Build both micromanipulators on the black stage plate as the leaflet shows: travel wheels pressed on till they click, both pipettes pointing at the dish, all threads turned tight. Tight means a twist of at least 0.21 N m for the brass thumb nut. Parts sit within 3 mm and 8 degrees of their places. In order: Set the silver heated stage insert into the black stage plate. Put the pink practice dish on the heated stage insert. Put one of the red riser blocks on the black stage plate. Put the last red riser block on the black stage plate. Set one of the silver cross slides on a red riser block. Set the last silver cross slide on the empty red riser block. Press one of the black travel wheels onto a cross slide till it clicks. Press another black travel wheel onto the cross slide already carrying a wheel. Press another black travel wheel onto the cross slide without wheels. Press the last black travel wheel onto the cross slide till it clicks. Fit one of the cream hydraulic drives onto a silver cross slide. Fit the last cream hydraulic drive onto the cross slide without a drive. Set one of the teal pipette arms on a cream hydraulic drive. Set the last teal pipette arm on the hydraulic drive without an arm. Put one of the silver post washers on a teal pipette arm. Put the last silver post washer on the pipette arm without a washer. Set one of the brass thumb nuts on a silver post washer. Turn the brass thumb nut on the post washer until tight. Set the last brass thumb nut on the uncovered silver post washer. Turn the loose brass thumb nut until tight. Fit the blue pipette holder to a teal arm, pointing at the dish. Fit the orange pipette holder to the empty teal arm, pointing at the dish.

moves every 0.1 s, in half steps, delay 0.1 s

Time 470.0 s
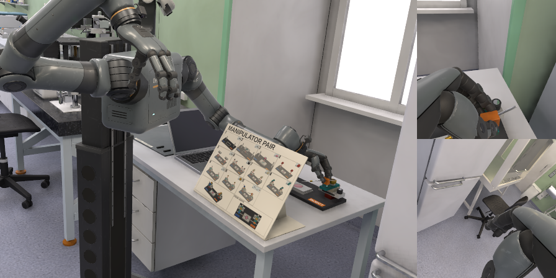C518 R472545475500600500582500443096t517487622i529606623m506607625r482607621e383547508 L624650620539580454424500435011t516468623i525441625m506440625r486457556e518615686

L502504500
L500506500
L500506500
L500506500
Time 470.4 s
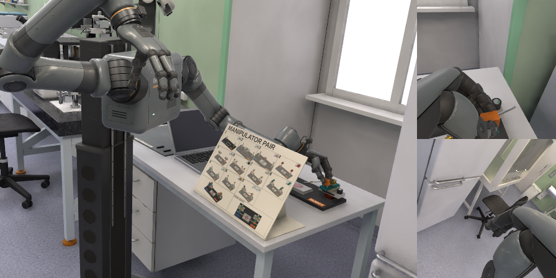C518 R472545475500600500582500443096t517487622i529606623m506607625r482607621e383547508 L624651620539580454424499435011t516468623i525441625m506440625r486457556e518616686

L500508500
L500510500500500500500
L500512502
L500500500
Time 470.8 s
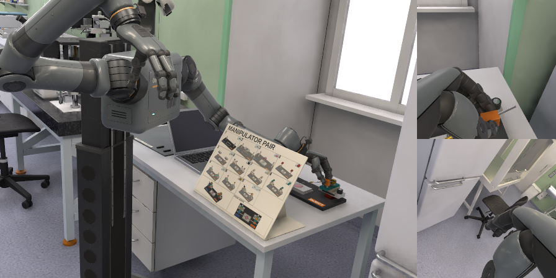C518 R472545475500600500582500443096t517487622i529606623m506607625r482607621e383547508 L624651620539579454424500435011t517468623i525441625m506440625r486457556e518616685

L500500500
hold
hold
hold
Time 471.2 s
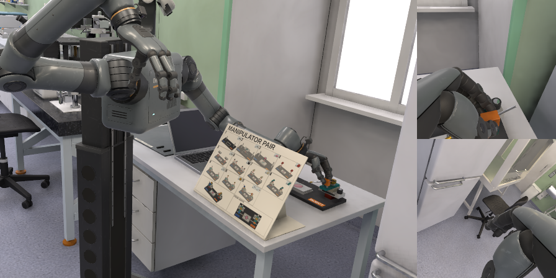C518 R472545475500600500582500443096t517487622i529606623m506607625r482607621e383547508 L624651620539580454424500435011t517468623i525441625m506440625r486457556e518616685

hold
L500500502
L499500504
L501500504
L501500504
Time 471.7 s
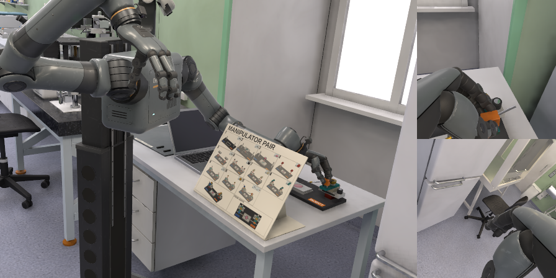C518 R472545475500600500582500443096t517487622i529606623m506607625r482607621e383547508 L624651620539580454424500435011t517468623i525441625m506440625r486457556e518616686

hold
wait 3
L500502500
L500506500
L500508500
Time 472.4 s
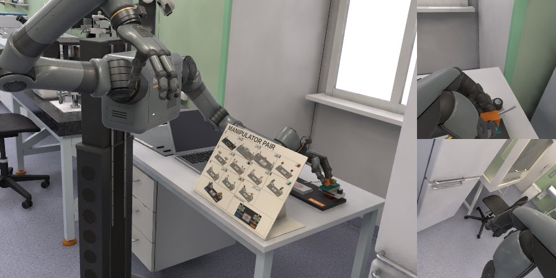C518 R472545475500600500582500443096t517487622i529606623m506607625r482607621e383547508 L624652621539580454424500435011t516468623i525441625m506440625r486457556e517616686

L500508500
L500506500
L500506500
hold
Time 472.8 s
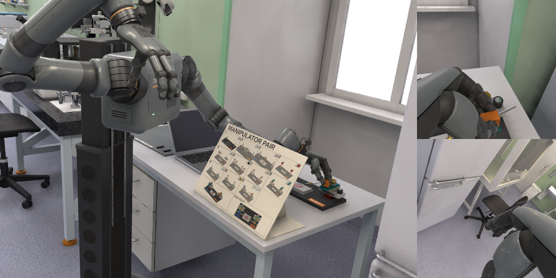C518 R472545475500600500582500443096t517487622i529606623m506607625r482607621e383547508 L624653621539580454424500435011t516468623i525441625m506440625r486457556e517616686

L500504500
L500504500
L500506500
hold
L500508500
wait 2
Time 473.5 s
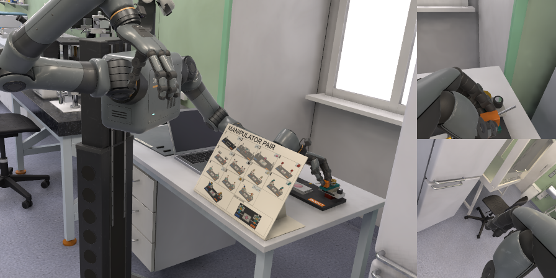C518 R472545475500600500582500443096t517487622i529606623m506607625r482607621e383547508 L624653621539580454424500435011t517468623i525441625m506440624r486457556e517616685

L502504500
hold
L500504498
L498502498
hold
L498500500
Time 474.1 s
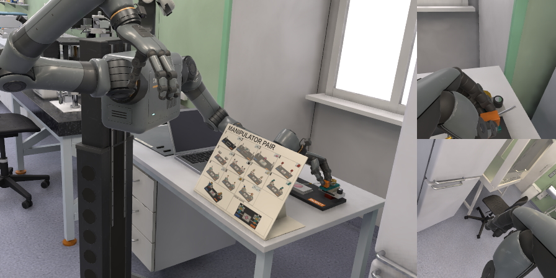C518 R472545475500600500582500443096t517487622i529606623m506607625r482607621e383547508 L624653621539580454424500435011t516468623i525441625m506440624r486457556e517617685

L498500502
hold
L500504500
hold
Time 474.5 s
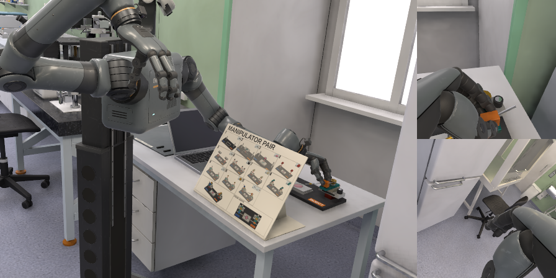C518 R472545475500600500582500443096t517487622i529606623m506607625r482607621e383547508 L624653621539580454424500435011t516468623i525441625m506440624r486457556e517617685

L498506502
hold
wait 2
L499504504
L501504504
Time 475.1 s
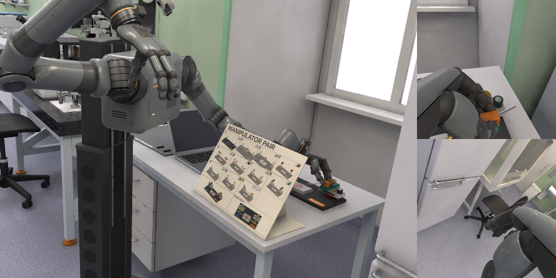C518 R472545475500600500582500443096t517487622i529606623m506607625r482607621e383547508 L624653621539579454424500435011t516468623i525441625m506440624r486457556e517617686

L501502504
L502500502
L504502503
L504500501
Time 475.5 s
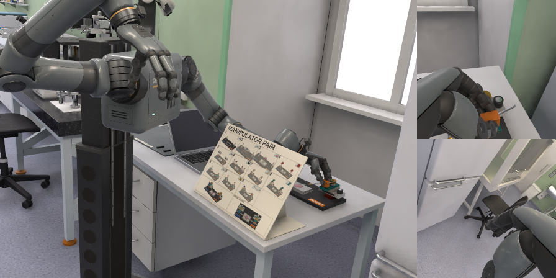C518 R472545475500600500582500443096t517487622i529606623m506607625r482607621e382547508 L624653621539580454424500435011t517468623i525441625m506440624r486457556e517616686

L504498499
L502500498
L502502498
L504506501
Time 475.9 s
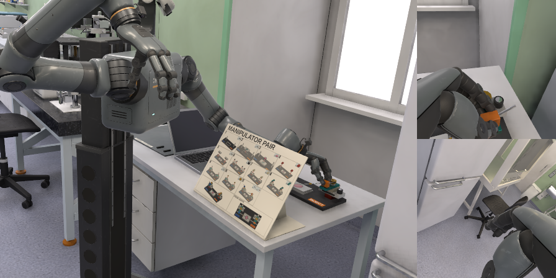C518 R472545475500600500582500443096t517487622i529606623m506607625r482607621e383547508 L624653621539580454424500435011t517468623i525441625m506441624r486457556e517617685

L502506500
L500508500
hold
L502510500
hold
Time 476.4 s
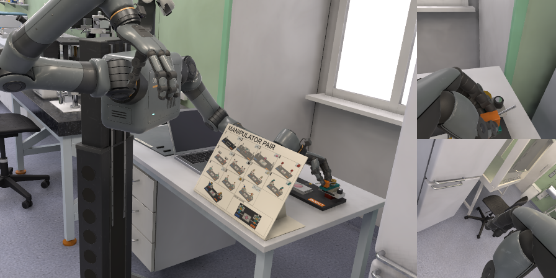C518 R472545475500600500582500443096t517487622i529606623m506607625r482607621e383547508 L624653621540579454424500435011t517468623i525441625m506441624r486457556e517617685

L501506496
hold
L500508498
hold
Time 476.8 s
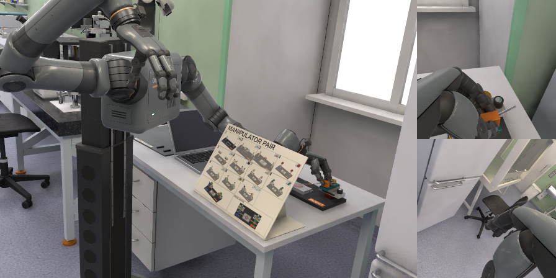C518 R472545475500600500582500443096t517487622i529606623m506607625r482607621e383547508 L624653621540580454424500435011t517468623i525441625m506441624r486457556e517617685

hold
hold
L501506496
L497504493
hold
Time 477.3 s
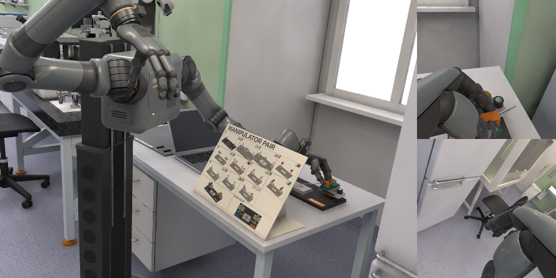C518 R472545475500600500582500443096t517487622i529606623m506607625r482607621e383547508 L624653620540580454424500435011t516468623i525441625m506440624r486457556e517617685

L497502493
L497500495
L496502497
L498504500
